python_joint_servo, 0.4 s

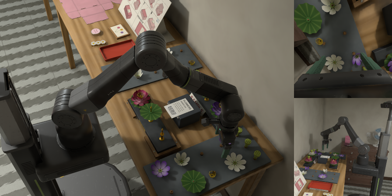R joints 20 53 65 0 62 -5, 608 -271 907, -1 0 -100, 26 96 0, 104. Torso joints 466. Base. Camera 65 -868 2060, 23 61 -76, 94 -34 0
arm.servo_j([0.352, 0.924, 1.136, -0.002, 1.087, -0.084])
arm.gripper.move(0.104)
torso.move(0.466)
base.move(0.000, 0.000, 0.000)

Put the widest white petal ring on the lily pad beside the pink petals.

arm.servo_j([0.410, 1.088, 0.879, 0.000, 1.172, -0.122])
